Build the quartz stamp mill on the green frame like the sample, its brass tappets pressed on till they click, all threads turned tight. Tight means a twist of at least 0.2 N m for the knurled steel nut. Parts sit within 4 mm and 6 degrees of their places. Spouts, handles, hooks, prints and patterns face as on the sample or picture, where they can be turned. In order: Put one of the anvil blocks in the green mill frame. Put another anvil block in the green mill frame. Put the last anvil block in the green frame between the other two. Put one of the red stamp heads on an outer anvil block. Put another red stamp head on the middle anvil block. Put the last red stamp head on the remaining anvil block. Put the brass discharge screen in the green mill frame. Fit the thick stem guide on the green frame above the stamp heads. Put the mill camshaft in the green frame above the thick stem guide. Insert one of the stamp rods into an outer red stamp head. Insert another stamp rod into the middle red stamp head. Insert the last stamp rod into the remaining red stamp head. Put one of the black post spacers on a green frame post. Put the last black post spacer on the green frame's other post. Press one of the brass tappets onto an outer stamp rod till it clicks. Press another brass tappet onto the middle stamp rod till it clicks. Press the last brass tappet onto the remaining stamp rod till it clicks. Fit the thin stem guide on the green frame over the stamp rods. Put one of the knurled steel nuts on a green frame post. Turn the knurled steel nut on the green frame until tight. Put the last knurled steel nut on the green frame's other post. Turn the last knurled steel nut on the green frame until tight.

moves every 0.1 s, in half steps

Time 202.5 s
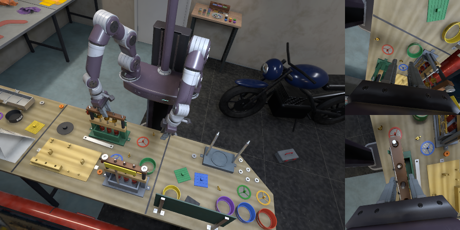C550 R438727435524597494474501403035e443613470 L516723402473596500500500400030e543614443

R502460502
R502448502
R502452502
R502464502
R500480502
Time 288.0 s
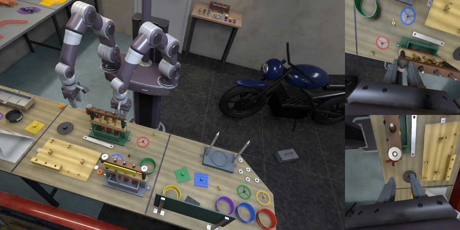C550 R395722443501600501485501401039e418614486 L458724430500600501402500519028e495618463

L502502500500500500500
hold
hold
hold
hold
L502502500500514500500
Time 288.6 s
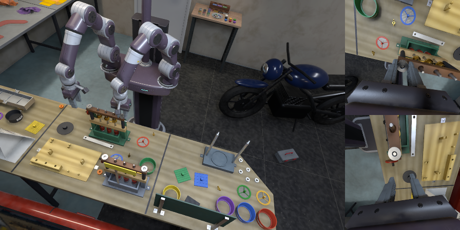C550 R395722443501600501485501401039e418614486 L458724430500600501402500519028e495618463

L502502500500528500500
L502502500500522502500
hold
hold
L502502500500512500500
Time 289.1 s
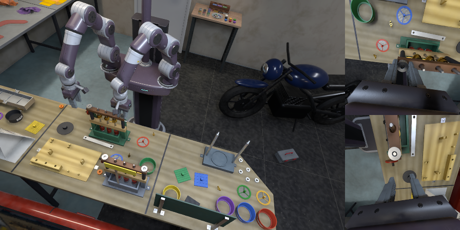C550 R395722443501600501485501401039e418614486 L458724430500600501405500531028e495618464

L502502500500520500500
L502502500500516500500
hold
hold
R486500514 L502502500500504502511
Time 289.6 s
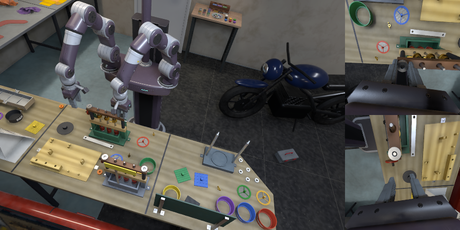C550 R395722443501600501485501401039e418614486 L458724430500600501408500539028e495618463

R465502527 L502500500
R447502538 L502486500500502500500
R436502547 L507474505500498500500
R433500550 L519478521500492500500
R438500549 L531488537502486500500
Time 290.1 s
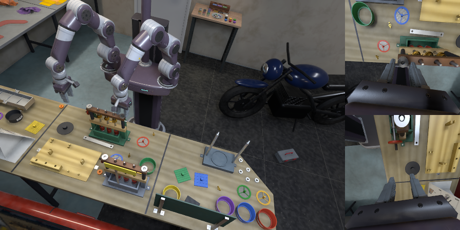C550 R380722453502600500485500401039e412614491 L460720432500600500407500537039e498615467

R452500537 L544494554502480498500
R470500524 L556500566502476498500
R488500512 L564512567502474500500
L569524564500472500500
L562528554500470498500e513494522
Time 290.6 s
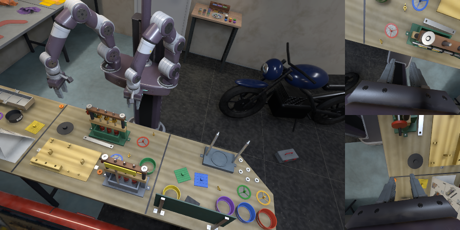C550 R372722459502600500485501401039e408614493 L474722449500600501401500514039e508610477

L552526545500474498500e500494512
L536520528500480500500e495496505
L522512516500486500500
hold
L506502501
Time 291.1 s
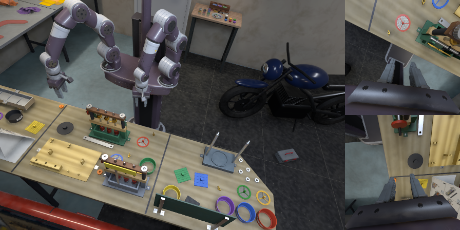C550 R372722459501600501485501401039e408614492 L482726456501600500400501497039e510609479

hold
hold
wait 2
L507504497
hold
L504502499
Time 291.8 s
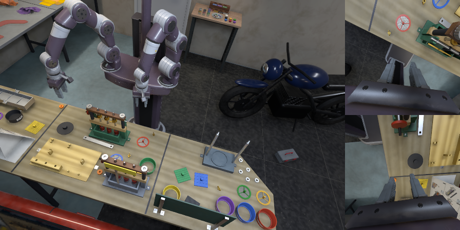C550 R372722459501600500485501401039e408613492 L483726456501600501400501498039e510609479

hold
R502502500
hold
hold
hold
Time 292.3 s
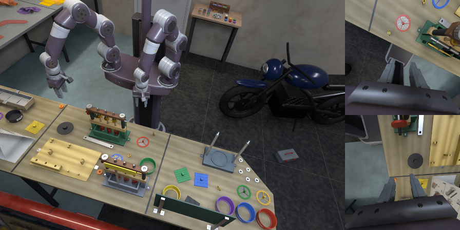C550 R372722459501600501485501401039e408614492 L483726456501600500400501498039e510609479

hold
hold
hold
hold
hold
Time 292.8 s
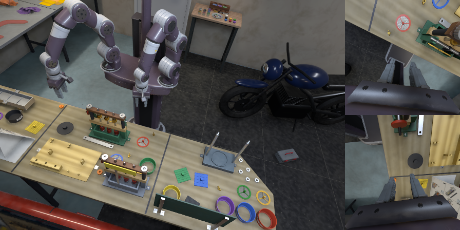C550 R372722459501600501485501401039e408614492 L483726456501600500400501498039e510609479

done
